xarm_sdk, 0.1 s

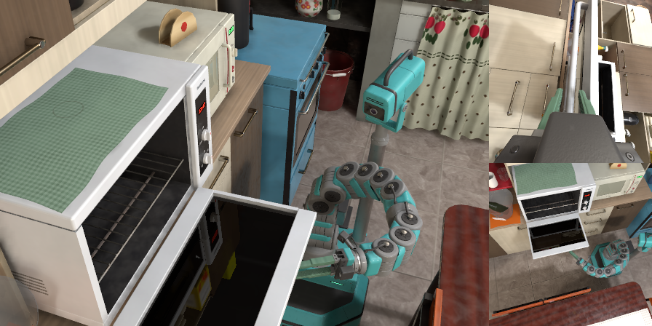R 578 37 900, 55 -83 7, 1 9 100, 32. Camera 1427 180 1970, -72 -25 -64, -33 94 0
arm.set_servo_cartesian([577.5, 36.7, 900.3, 86.0, 2.9, 33.1])
arm.set_gripper_position(335)

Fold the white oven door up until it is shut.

arm.set_servo_cartesian([592.1, 15.8, 902.6, 86.0, 3.0, 33.6])
arm.set_gripper_position(165)
